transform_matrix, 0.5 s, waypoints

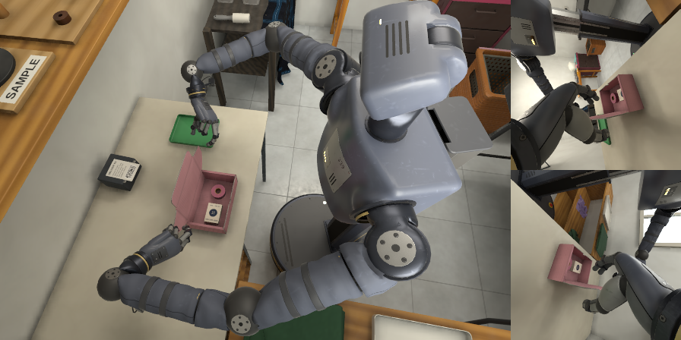R 485 -272 206, 46 50 -73, -74 68 0, 64, tips 14 7 124, 24 86 126, 6 86 126, -10 40 66, -22 39 60. L 587 68 205, 11 -67 -73, 99 16 0, 63, tips 15 -8 124, 24 -86 126, 6 -86 125, -10 -40 66, -22 -39 60. Base. Camera 323 280 1031, -1 -43 -90, -99 12 -4
right matrix: -0.496 -0.737 0.460 0.485 -0.539 0.676 0.502 -0.272 -0.681 0.001 -0.733 0.206; gripper: 0.064; thumb: 0.014 0.007 0.124; index: 0.024 0.086 0.126; middle: 0.006 0.086 0.126; ring: -0.010 0.040 0.066; little: -0.022 0.039 0.060
left matrix: -0.118 0.987 0.107 0.587 0.723 0.160 -0.672 0.068 -0.680 -0.002 -0.733 0.205; gripper: 0.063; thumb: 0.015 -0.008 0.124; index: 0.024 -0.086 0.126; middle: 0.006 -0.086 0.125; ring: -0.010 -0.040 0.066; little: -0.022 -0.039 0.060
base: 0.000 0.000 0.000

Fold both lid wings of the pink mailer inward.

right matrix: -0.497 -0.736 0.460 0.497 -0.539 0.677 0.501 -0.255 -0.680 0.001 -0.733 0.184; gripper: 0.047; thumb: 0.015 0.015 0.125; index: 0.024 0.076 0.126; middle: 0.006 0.075 0.126; ring: -0.010 0.040 0.065
left matrix: -0.119 0.987 0.108 0.586 0.724 0.161 -0.671 0.047 -0.680 -0.002 -0.733 0.184; gripper: 0.047; thumb: 0.015 -0.016 0.124; index: 0.024 -0.077 0.126; middle: 0.006 -0.076 0.125; little: -0.021 -0.039 0.060
